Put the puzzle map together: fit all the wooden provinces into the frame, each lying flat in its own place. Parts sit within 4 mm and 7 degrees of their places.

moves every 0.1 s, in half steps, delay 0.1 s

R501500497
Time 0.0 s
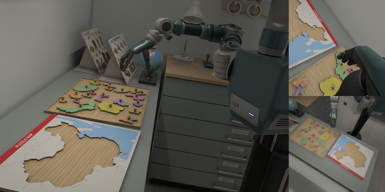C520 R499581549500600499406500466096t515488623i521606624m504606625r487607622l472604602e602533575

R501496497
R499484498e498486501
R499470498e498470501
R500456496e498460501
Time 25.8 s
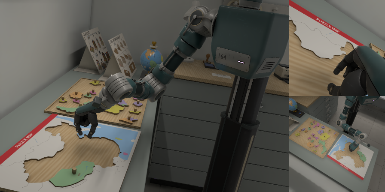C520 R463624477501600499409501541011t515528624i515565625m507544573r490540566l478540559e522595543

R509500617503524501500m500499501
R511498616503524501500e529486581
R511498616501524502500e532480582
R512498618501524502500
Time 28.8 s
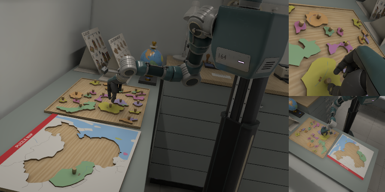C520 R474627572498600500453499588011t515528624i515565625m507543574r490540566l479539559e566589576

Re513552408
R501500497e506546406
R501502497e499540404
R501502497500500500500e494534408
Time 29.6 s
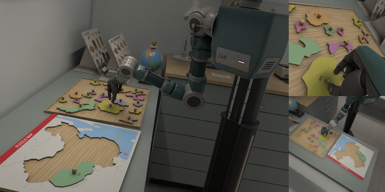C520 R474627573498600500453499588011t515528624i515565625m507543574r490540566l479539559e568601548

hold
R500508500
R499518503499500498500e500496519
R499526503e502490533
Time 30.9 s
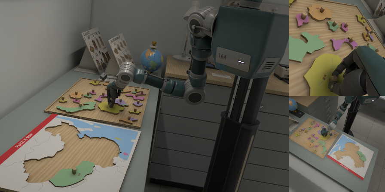C520 R474634573499600500453500588003t515533624i516558626m507543574r490540566l479539559e569598557

Rt500508498i501492498m500500497
Rt501508498m500500497r500500497l501500498
Rm500500497r500500497l500500498
Rm500500497l500500498
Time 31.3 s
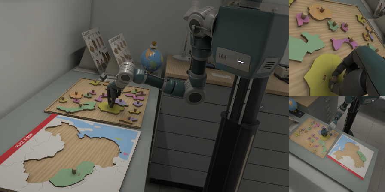C520 R474634573499600500453500588002t515533624i516557626m507543570r490540563l479539556e569598557

Rm500500497r500500497l500500498
hold
R501490497m500500497r500501498l500501498e497496511
R501478497e495492523
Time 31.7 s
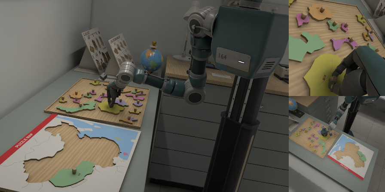C520 R474633573499600500453500588002t515533624i516557626m507544566r490540559l479540553e569598557

R500466500e490488535
R499456496m500501499r499501499l500501499e488490529
R496458487500494500500e487494519
R492466469500484500500
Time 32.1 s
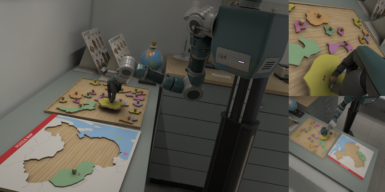C520 R473625572499600500452500587002t515533624i516557626m507544565r490542558l478541552e567596563

R484482442500472500500
R474494416500460500500e484506490
R468498397500450500500
R464498385500444500500
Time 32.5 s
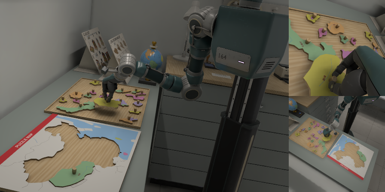C520 R468623556500600500429500571002t515533624i516557626m507545565r490542558l478541552e564597562

R463500382500442500500
R463500382498440501500
R465500381497440499500
R465498381497442499500e439494505
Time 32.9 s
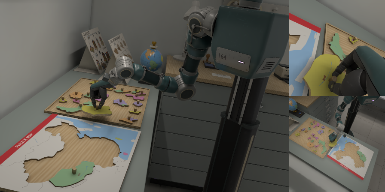C520 R460623530500600500406500534002t515533624i516557626m507545565r490542558l478541552e554597562

R467498382498442501500
R467500382498440501500
R469500382498440501500
R469498382498442501500
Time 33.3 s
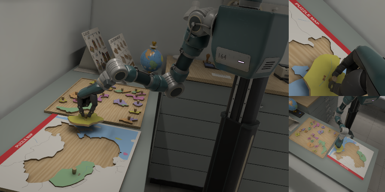C520 R453623505500600500400500490002t515533624i516557626m507545565r490542558l478541552e539595560

R470498384497442499500
R470498384499440498500
R472496383498440501500
R474496382498442501500
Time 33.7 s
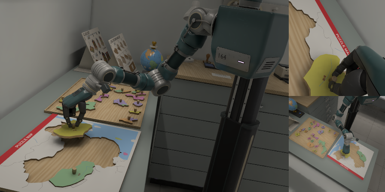C520 R447623480501600501414501449002t515533624i516557626m507545565r490542558l478541552e522592552

R476498384497442499500
R474496384497442499500
R474496384497440499500
R476496384497442499500
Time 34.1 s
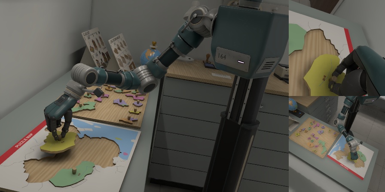C520 R441624455501600501444502417002t515533624i516557626m507545565r490542558l478541552e506586537

R480496395496448499500
R485498412497456499500
R491502438498468501500
R497506463498482501500
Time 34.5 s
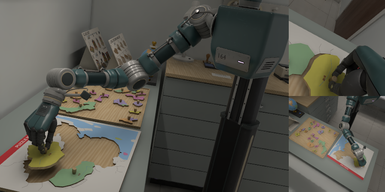C520 R437624436502600501474502404002t515533624i516557626m507545565r490542558l478541552e497578519

R502516485498492501500
R501524496
R502524499
R504518499
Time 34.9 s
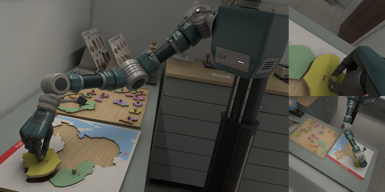C520 R437629434501600501477501403002t515533624i516557626m507545565r490542558l478541552e497578515

hold
hold
R503498501
hold
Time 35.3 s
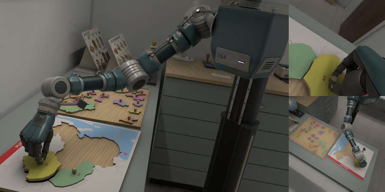C520 R437630434501600500477501403002t515533624i516557626m507545565r490542558l478541552e498578515

hold
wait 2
R504496501
hold
hold
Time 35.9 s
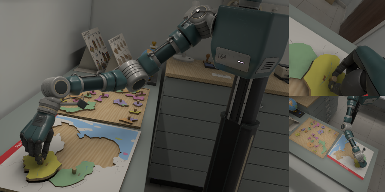C520 R437630434501600500477501403002t515533624i516557626m507545565r490542558l478541552e498578516

hold
R503498501494502502500
R503500503489504505500
R506504505
R505506503
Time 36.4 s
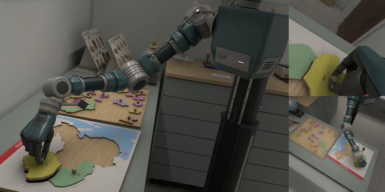C520 R437630435499600496475496403002t515533624i516557626m507545565r490542558l478541552e500580518

R502506499
R500506500
R501504497
R506502498
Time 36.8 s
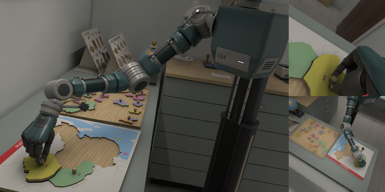C520 R437632435499600496475496403002t515533624i516557626m507545565r490542558l478541552e500580518

R506502500
R506502505
R503502503
R502504499
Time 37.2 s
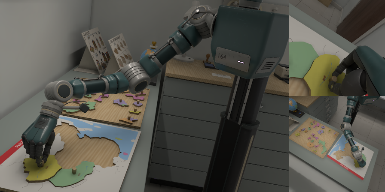C520 R437633435499600496475496403002t515534624i516557626m507545565r490542558l478541552e500581518

R499504498
R502504499
hold
hold
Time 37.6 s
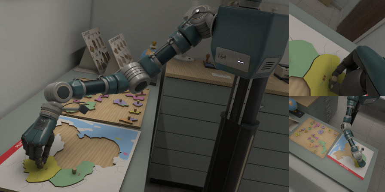C520 R437634435499600496475495403002t515533624i516557626m507545565r490542558l478541552e500581517

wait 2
R502498499t501505499i501494498
Rt500502500i500498500
Rt500499500i500501500
R503496501t500499500i500502500
R503490501t500498500i500502500
R502480499t500498500i500502500
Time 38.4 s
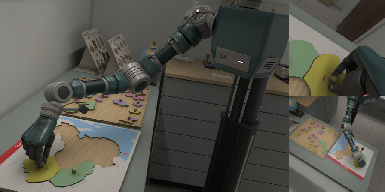C520 R437633435499600496475496403005t515532624i516558626m507545565r490542558l478541552e500580517

R504466499t500495500i499506500m500500502r500500501l500499501
R504458501t500497500i499506499m500501503r500499504l501498503
R510462513t500499500m499501504r500499504l501498503
R518472530t500501500m499499506r500500504l501499505
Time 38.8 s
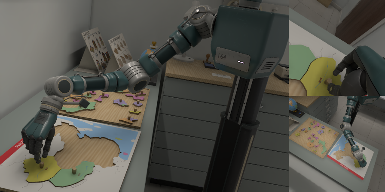C520 R437626435499600496475495403012t515528624i515564626m507545567r490541560l478540554e499580520

R532484555500502500500r500501503
R545492576m500499504r500500502
R558498597500502500500r500500502l500500502
R563500608m500500502
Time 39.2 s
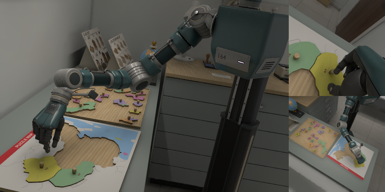C520 R445624448499600496474495403011t515529624i515565625m506544573r490541564l479539558e505585539

R564500612502502499500e550508612
R564500610r500499501
R566500609
R566500609501502497500
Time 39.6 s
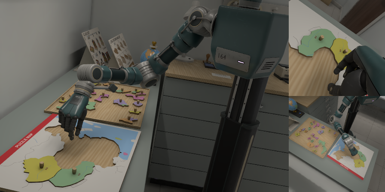C520 R458624473499600496473496404011t515529624i515565625m506544574r490541566l479539559e517584564

R564498612e564466606
R564500612502500499500e573460599
R566500611504500499500e581454592
R566500609504502499500e587450584
